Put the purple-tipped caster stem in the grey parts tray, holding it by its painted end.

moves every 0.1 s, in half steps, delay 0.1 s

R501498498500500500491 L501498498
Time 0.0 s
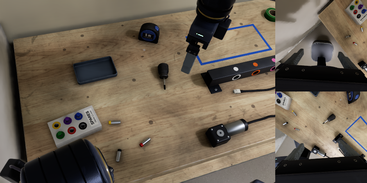C558 R546626358500600500545500589110e607549312 L489627265500600500545500589110e526549199

R493500494
R480506490500498500482
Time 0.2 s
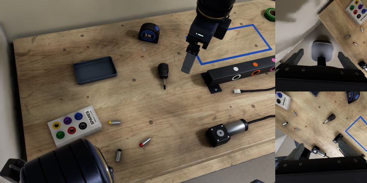C558 R546626358500600500545500589110e606549312 L489627265500600500545500589110e526549199

R455512482500494500500
R430520475500492500482
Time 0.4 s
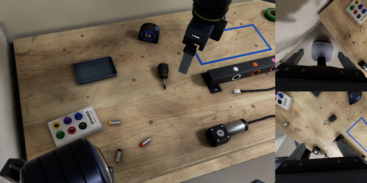C558 R543627357500600500544500590095e605549312 L489627265500600500545500589110e526549199

R413526469500492500500
R407528467502492501491
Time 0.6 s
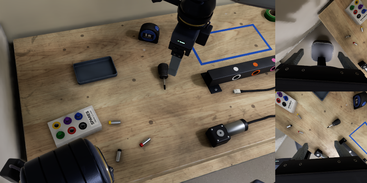C558 R534630354500600499541500591084e600550315 L489627265500600500545500589110e526549199

R406528465502492501500
R406530465499492502491
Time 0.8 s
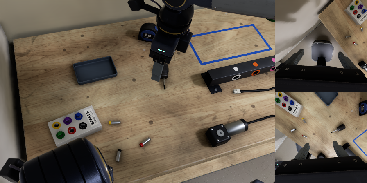C558 R524633351501600500539500592075e593551317 L489627265500600500545500589110e526549199

R404532466499492502500
R405532466500492500491
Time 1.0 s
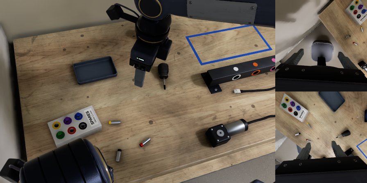C558 R513636348500600500536500593066e584554318 L489627265500600500545500589110e526549199

R404534464500490500500
R404536464501490502491
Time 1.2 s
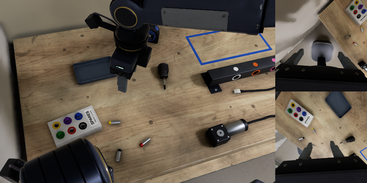C558 R503640345501600500533500594057e576557319 L489627265500600500545500589110e526549199

R407538467501492502500
R407542467499492502491
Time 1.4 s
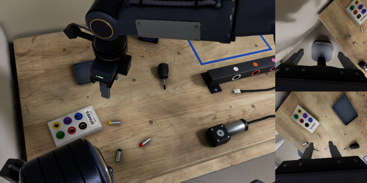C558 R492644341500600500530500596048e567562319 L489627265500600500545500589110e526549199

R409548468500492500500 L502500499
R415552471501492502491
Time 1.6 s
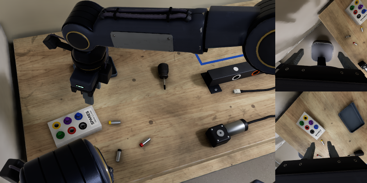C558 R482649338501600499527500596039e557568319 L489627265500600500545500589110e526549199

R424558474501492502500
R442558478499492502500
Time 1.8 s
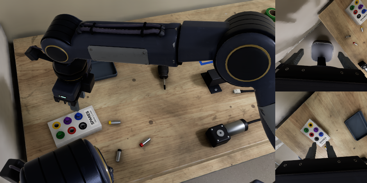C558 R473655335500600500524500597030e549575318 L489627265500600500545500589110e526549199

R463552484500492500500
R483538493499494502500
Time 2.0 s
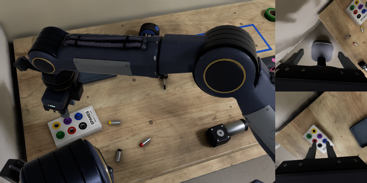C558 R467661333501600500521500598030e542581316 L489627265500600500545500589110e526549199

R496520499501496502500
hold
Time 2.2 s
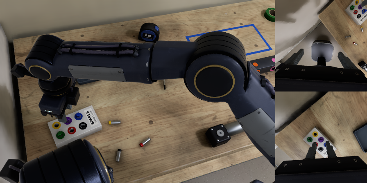C558 R466665333500600500519500598030e540585316 L489627265500600500545500589110e526549199

R501500498
hold
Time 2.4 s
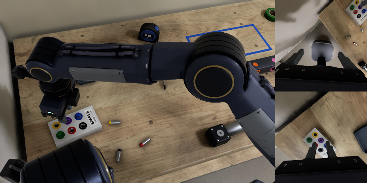C558 R466666333500600500519500598030e540585316 L489627265500600500545500589110e526549199

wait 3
R504496499
hold
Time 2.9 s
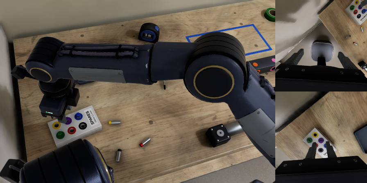C558 R466666333500600500519500598030e540585316 L489627265500600500545500589110e526549199

hold
hold
R502510499
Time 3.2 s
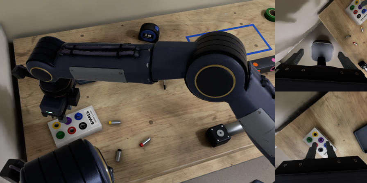C558 R466665333500600500519500598030e540584316 L489627265500600500545500589110e526549199

R503520497
R504526499
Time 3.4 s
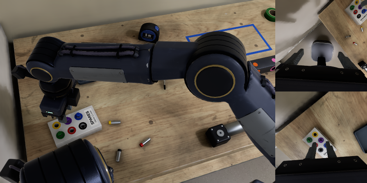C558 R466666333500600500519500598030e540585316 L489627265500600500545500589110e526549199

R502524499
R502520499
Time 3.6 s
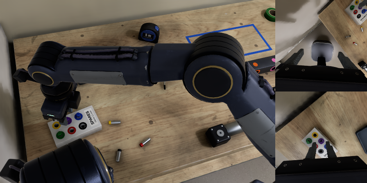C558 R466669333500600500519500598030e539586317 L489627265500600500545500589110e526549199

R502516499
hold
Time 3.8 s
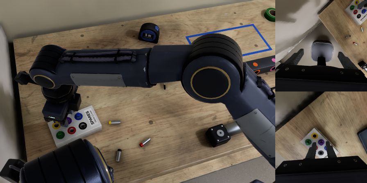C558 R466671333500600500519500598030e539586317 L489627265500600500545500589110e526549199

hold
R502498499500500500470
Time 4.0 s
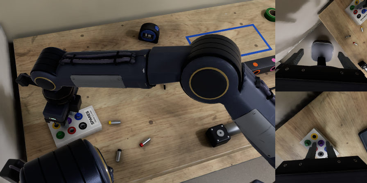C558 R466673333500600500519500598030e539587317 L489627265500600500545500589110e526549199

hold
hold
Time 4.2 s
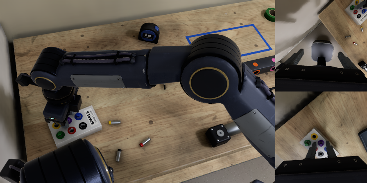C558 R466673333500600500519500598030e539587317 L489627265500600500545500589110e526549199

R500498500
hold
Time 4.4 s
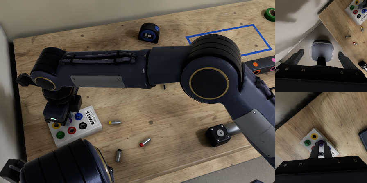C558 R466673333500600500519500598014e539587317 L489627265500600500545500589110e526549199

hold
hold
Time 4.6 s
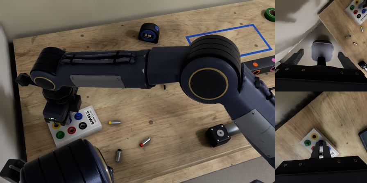C558 R466673333500600500519500598010e538587317 L489627265500600500545500589110e526549199

hold
R502490499
R502478499
R502460499
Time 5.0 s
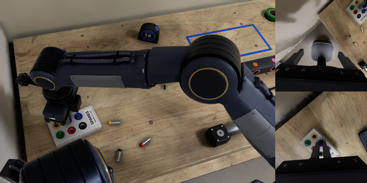C558 R466672333500600500519500598010e539587317 L489627265500600500545500589110e526549199

R503450503
R512446524
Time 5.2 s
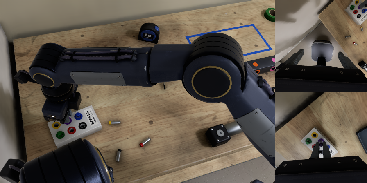C558 R466668333500600500519500598010e539585316 L489627265500600500545500589110e526549199

R521450551
R530472572
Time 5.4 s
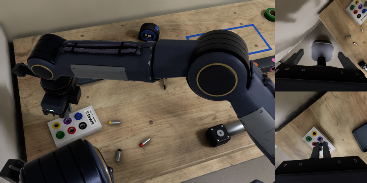C558 R467664334500600500518500598010e541583317 L489627265500600500545500589110e526549199

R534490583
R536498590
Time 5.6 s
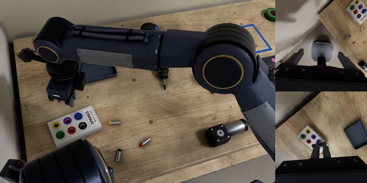C558 R470659342500600500518500598010e544582320 L489627265500600500545500589110e526549199

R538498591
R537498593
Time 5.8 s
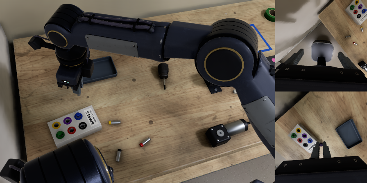C558 R474659352500600500518500598010e546584324 L489627265500600500545500589110e526549199

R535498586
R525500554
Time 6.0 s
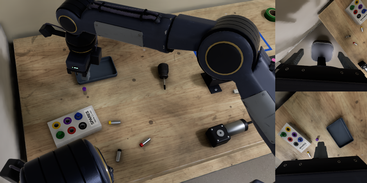C558 R478659362500600500519500598000e548585328 L489627265500600500545500589110e526549199

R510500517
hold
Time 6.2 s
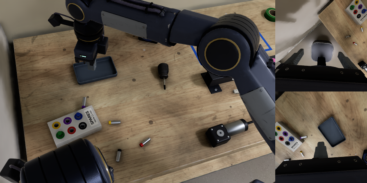C558 R481659369500600500519500598000e549587331 L489627266500600500545500589110e526549199

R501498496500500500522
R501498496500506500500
